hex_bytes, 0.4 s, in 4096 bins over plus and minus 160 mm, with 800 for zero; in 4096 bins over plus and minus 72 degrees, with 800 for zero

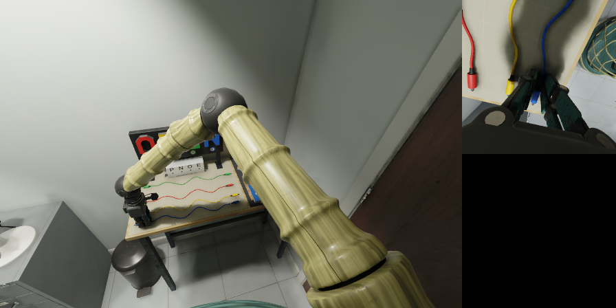R -388 737 453, -3 100 -1, 26 0 -96, 18. Camera 757, 0 62 79, 100 0 0

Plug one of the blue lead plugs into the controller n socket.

7FD7FF7AE7FD7F2806FFF
